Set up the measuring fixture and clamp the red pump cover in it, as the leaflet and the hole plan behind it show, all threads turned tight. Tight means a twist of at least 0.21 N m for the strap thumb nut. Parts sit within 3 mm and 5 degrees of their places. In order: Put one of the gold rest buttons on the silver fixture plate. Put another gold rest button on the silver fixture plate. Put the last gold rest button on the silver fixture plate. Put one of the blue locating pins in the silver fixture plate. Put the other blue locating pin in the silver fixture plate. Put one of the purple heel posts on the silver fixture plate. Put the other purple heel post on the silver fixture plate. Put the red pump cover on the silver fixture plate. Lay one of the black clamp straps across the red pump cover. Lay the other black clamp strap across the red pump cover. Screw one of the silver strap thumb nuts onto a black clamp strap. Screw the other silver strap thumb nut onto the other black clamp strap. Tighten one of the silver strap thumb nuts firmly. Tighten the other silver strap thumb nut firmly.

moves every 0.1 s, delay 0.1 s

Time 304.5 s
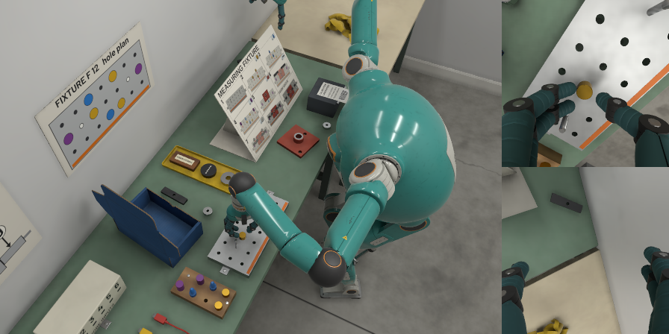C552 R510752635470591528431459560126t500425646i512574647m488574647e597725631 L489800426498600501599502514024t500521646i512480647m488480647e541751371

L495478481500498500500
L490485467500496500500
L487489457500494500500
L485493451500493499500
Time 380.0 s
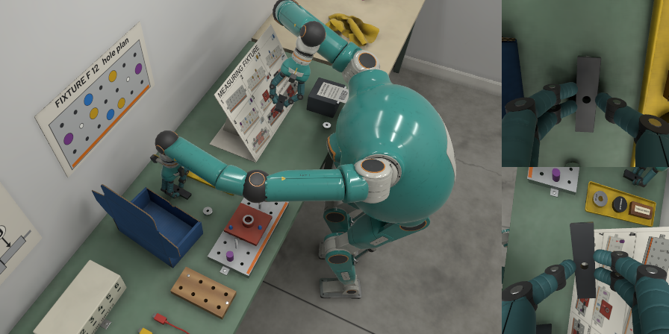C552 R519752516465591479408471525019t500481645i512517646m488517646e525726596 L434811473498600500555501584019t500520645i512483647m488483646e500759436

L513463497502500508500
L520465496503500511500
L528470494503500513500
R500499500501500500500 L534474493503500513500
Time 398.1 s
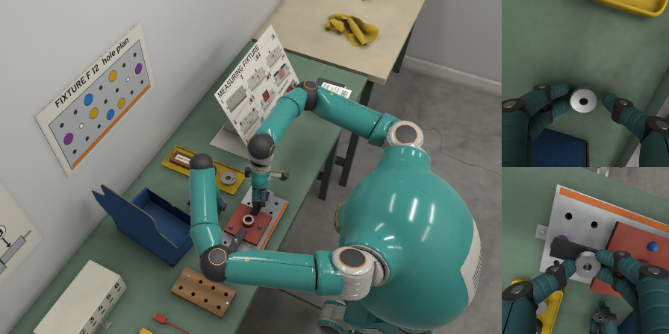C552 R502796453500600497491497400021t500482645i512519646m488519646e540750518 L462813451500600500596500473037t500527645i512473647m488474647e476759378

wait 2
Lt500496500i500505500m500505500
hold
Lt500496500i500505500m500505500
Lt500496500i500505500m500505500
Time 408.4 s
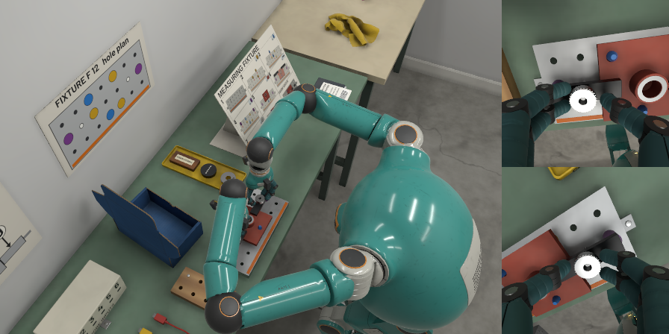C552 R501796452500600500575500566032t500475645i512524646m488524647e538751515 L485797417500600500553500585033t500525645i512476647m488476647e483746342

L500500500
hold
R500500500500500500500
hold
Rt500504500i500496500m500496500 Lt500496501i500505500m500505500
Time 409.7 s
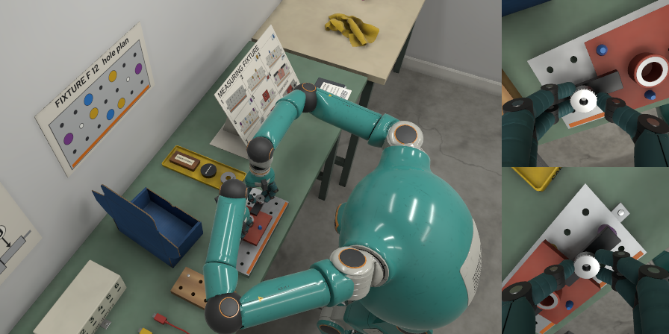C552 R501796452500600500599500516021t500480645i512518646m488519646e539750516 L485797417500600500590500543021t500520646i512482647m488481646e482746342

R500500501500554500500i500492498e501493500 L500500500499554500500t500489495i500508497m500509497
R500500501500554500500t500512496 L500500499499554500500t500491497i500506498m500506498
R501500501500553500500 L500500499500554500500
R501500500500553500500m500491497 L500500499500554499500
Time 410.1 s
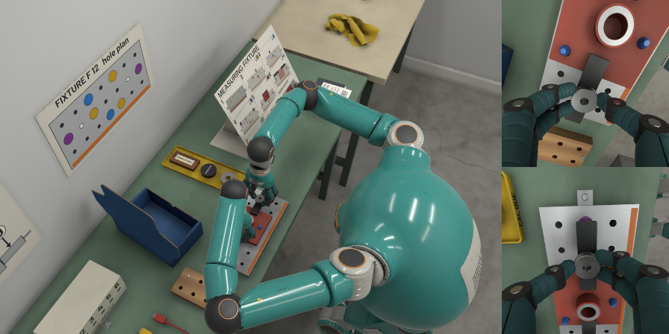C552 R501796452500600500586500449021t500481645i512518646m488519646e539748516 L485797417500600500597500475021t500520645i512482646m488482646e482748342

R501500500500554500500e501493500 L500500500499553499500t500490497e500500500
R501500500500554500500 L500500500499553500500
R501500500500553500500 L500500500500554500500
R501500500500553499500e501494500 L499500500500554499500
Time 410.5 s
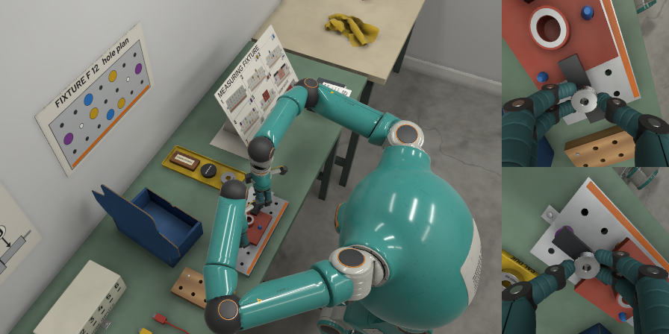C552 R502796452500600500523500403021t500481645i512518646m488519646e540746517 L485797417500600500549500413021t500520645i512482646m488482646e482749342

R501500500500554500500 L499500500500553500500
R501500500501554500500 L499500500500553500500m500507498
R501500500500554500500e501492499 L499500500499554500500t500488496i500508498m500508498
R501500499500554500500 L499500500499554500500t500490496i500506498m500506498
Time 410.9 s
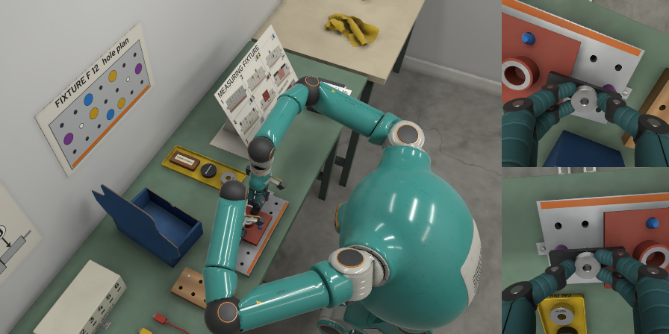C552 R502796452500600500437500422020t500481645i512518646m488519646e540743516 L485797416500600500462500408021t500520645i512482646m488482646e482752343

R501500499500553500500 L499500501500554500500i500507498m500507498e500501501
R500500499500553500500 L499500501500553500500
R500500499500554500500 L500500501500553500500
R500500499500554500500 L500500501499554500500t500489496i500509497m500508498
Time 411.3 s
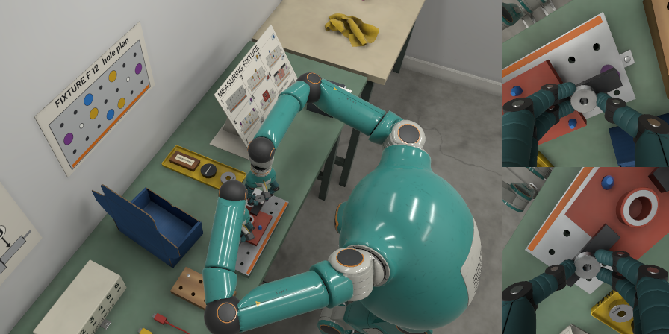C552 R502796452500600500400500491020t500481645i512518646m488519646e541740516 L485797417500600500407500463021t500520645i512482646m488482646e481753343

R500500499500553500500e501489498 L500500501499554500500t500490497i500507498m500507498
R500500500500553500500 L500500501500553500500
R500500500500554500500 L500500501500553499500t500489496i500508498e499503503
R500500500501554500500 L500500501499554500500t500490497i500507498
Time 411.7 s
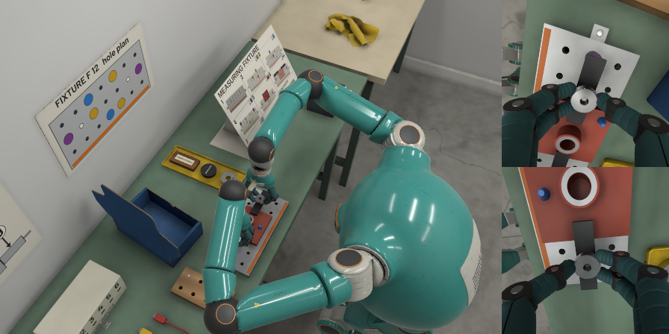C552 R502796452500600500418500557020t500481645i512519646m488519646e541736516 L485797417500600500405500532021t500520645i512482646m488482646e481755344

R500500500501553500500 L501500501500554500500
R500500500500553500500e502491498 L501500501500554500500t500491497
R500500500500554500500 L501500501499554500500
R500500500500550500500 L501500501499550500500
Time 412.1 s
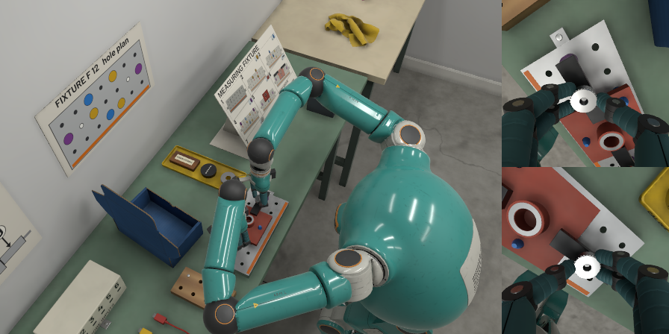C552 R502796452500600500494500600020t500481645i512519646m488519646e542732514 L485797417500600500467500594021t500520645i512481647m488481646e480758345

R500501501500531500500 L500500500500531500500e500500500
R500500500500511500500e501496499 L500500500t500490497
R501500500500502500500 L500500500500502500500t500489496i500508498m500508498
L500500500
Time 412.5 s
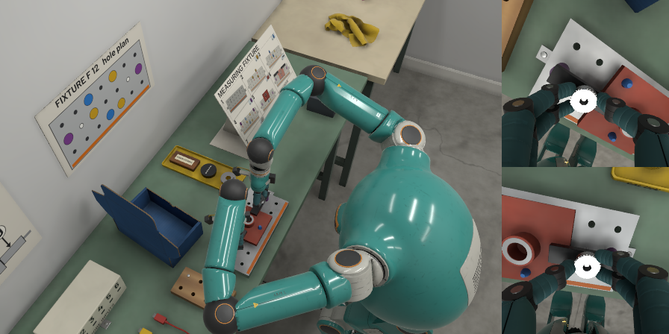C552 R502796452500600500522500598020t500481645i512519646m488519646e542730514 L485797417499600500494500600021t500519645i512481647m488481647e480757345

Li500509497
Rt500509497i500494498m500493498 Lt500492497i500507498m500507498
Rt500503499i500498499m500498499 L500500500500499500500t500497499i500502499m500502499
R501500500500498500500t500499500i500501500m500501500 L500500500500498500500t500501500i500499500m500499500
R501500500500493500500t500498500i500502500m500502500 L500500500500494500500t500502500i500498500m500498500
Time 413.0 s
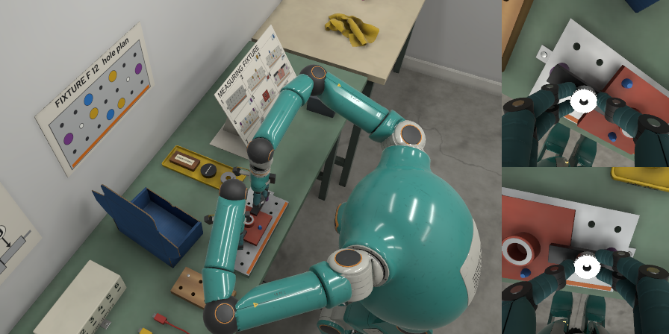C552 R502796452500600500522500598022t500480645i512519646m488519646e542730514 L485797417500600500493500600022t500520646i512481647m488481647e480757345

R501500500500486500500t500497500i500503500m500503500 L500500500500486500500t500503500i500497500m500497500
R500500500500470500500t500497500i500503500m500504500 L500500500501470500500t500504500i500496500m500496500
R500500500500454500500m500502500 L500500500501454500500t500504500i500496500
R500500500500447500500t500498500i500502500m500501500e498509502 L499500499500447500500
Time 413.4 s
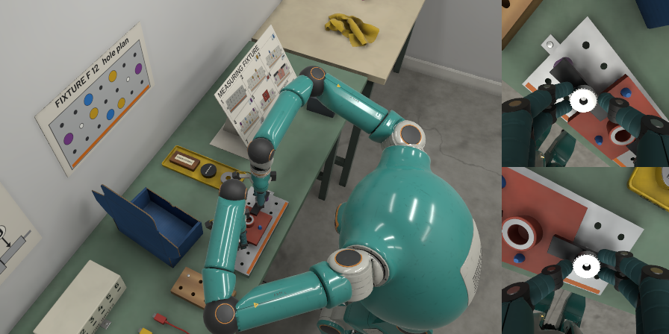C552 R502796452500600500488500599029t500477645i512522646m488523646e542732514 L485797417500600500461500592030t500524646i512477647m488477647e480757344

R500500500500446500500m500501500 L499500499500445500500t500501500
R501500501500446500500e499507502 L500500500500445501500
R501500501499446499500t500499500i500501500 L500500500500446501500
R500500501499446499500 L500500500500446500500
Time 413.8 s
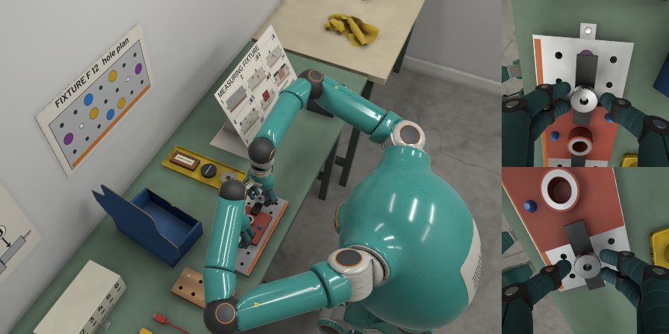C552 R502796452500600500420500560031t500475645i512524646m488524646e541736515 L485797417499600500406499534033t500526646i512476647m488476647e481756344

R500501501500446500500 L500500499501445500500e501495498
R500499500500446500500e499506501 L500499499501445500500
R500499500500446500500 L501500499500445500500
R499499500500445500500 L500499500500445501500
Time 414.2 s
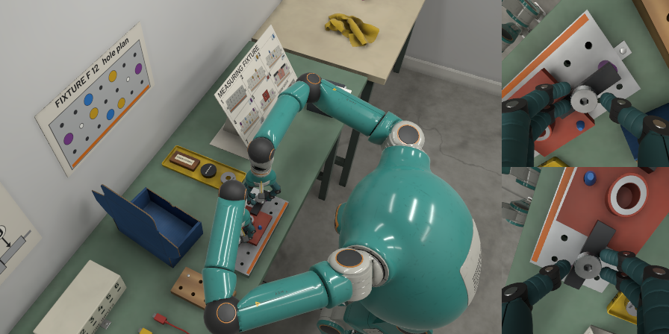C552 R502796452500600500401500483032t500475645i512524646m488524646e541740516 L485797417500600500411500455033t500526646i512475647m488476647e481753343

R500503501500445500500e499508502 L500502500500446500500
R499500501499446500500 L500500500501446500500
R500499501500446500500 L501500499501445500500
R499499500500446500500e499504499 L501499500500445500500e501492498
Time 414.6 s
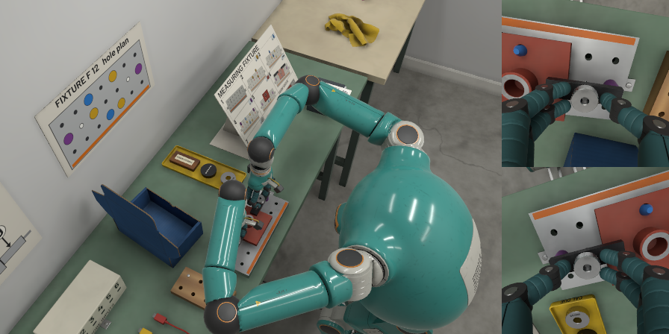C552 R502796453500600500445500416032t500475645i512524646m488524646e540743517 L485798417500600500472500404033t500526646i512475647m488476647e481752343

R499500500500446500500 L501500500500445500500
R499500500500446500500 L500500500500445501500
R500501500500445500500 L501500500500446500500
R499500500500445500500e498504498 L501500501501446500500
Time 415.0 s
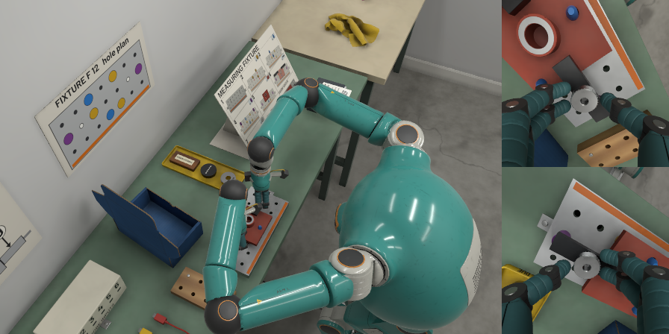C552 R502796453500600500523500403032t500475645i512524646m488524646e540746516 L485798417500600500552500414033t500526646i512475647m488476647e482750342

R499500500500446500500 L500500501501445501500
R500500499500446500500 L500500500500445500500
R500500499500446500500 L500500500500445500500e501494499
R499500499500446500500 L500500501500445500500
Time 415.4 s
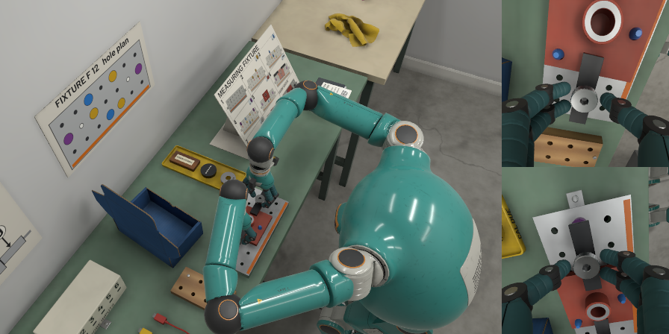C552 R502796452500600500587500450032t500475645i512524646m488524646e539748516 L485798417500600500598500479033t500526646i512475647m488476647e482749342

R500500500500446500500 L500500501500446500500
R500500500500445500500e499502499 L500500501501446500500
R500500499500445500500 L500500501501445501500
R500500499500446500500 L500500500500445501500e500494500
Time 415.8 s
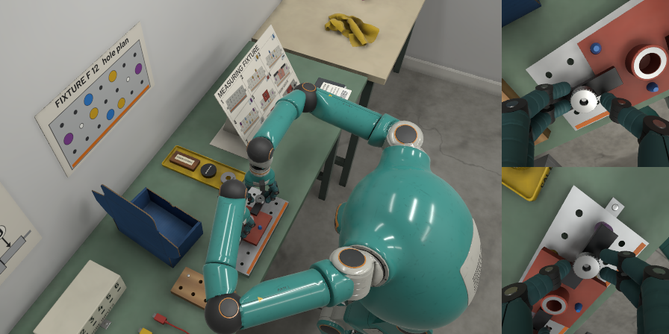C552 R501796452500600500596500529032t500475645i512524646m488524646e539750516 L485797417500600500582500557033t500526646i512475647m488476647e482747342

R500500499500450500500 L499500500500449500500
R500500500500468500500 L499500500500468500500
L500500500
L500499500500498500500
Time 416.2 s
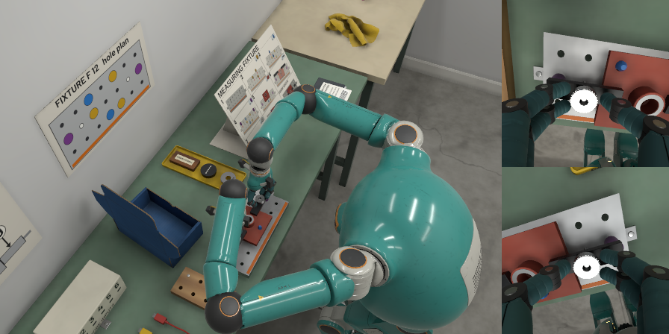C552 R501796452500600500563500577032t500475645i512524646m488524646e538752515 L485798417500600500536500593033t500526646i512475647m488476647e483745342

R500500500500500500500
L500500500
Rt500504500i500496500m500497500 L500500500500501500500t500495500i500505500m500505500
R500500500500502500500t500505500m500496500 L500500500500502500500i500506500
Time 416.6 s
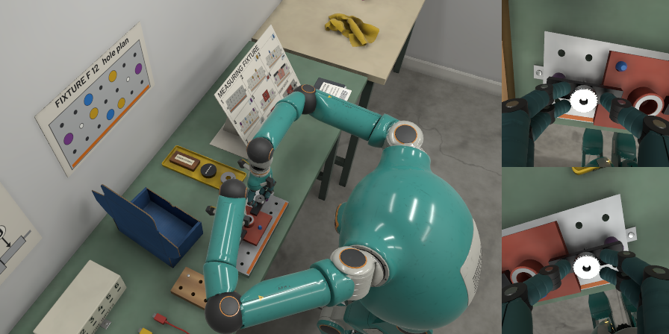C552 R501796452500600500563500577032t500475645i512524646m488524646e538752515 L485797417500600500535500593033t500525646i512476647m488476647e483745342

R500500500500505500500i500495500m500496500 L500500500500505500500t500495500m500505500
R500500500500513500500t500505500i500495500m500496500 L500501500500513500500t500495500i500506500m500506500
R500500501500524500500t500502500i500495500m500496500 L500501500500524500500t500499500i500503500m500501500
R500500501500537500500t500501500i500499500m500499500e501495501 L501500500500537500500t500495498i500504498m500504498
